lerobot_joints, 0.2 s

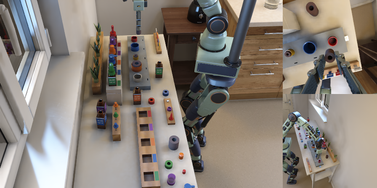R joints -5 29 -30 105 18 51 -50, 481 -152 152, 0 0 -100, 29 -96 0, 30. Torso joints 404. Base. Camera 106 1361 1067, 16 -70 -69, -97 -23 0
{"j1.pos": -4.7, "j2.pos": 29.4, "j3.pos": -29.8, "j4.pos": 104.6, "j5.pos": 18.2, "j6.pos": 50.9, "j7.pos": -50.1, "grip.pos": 22, "t1.pos": 403.9, "forward.pos": 0.0, "left.pos": 0.0, "turn_left.pos": 0.0}

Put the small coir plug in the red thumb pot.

{"j1.pos": -2.5, "j2.pos": 34.3, "j3.pos": -28.1, "j4.pos": 99.7, "j5.pos": 19.9, "j6.pos": 51.1, "j7.pos": -51.3, "grip.pos": 19, "t1.pos": 403.9, "forward.pos": 0.1, "left.pos": -0.1, "turn_left.pos": 0.0}
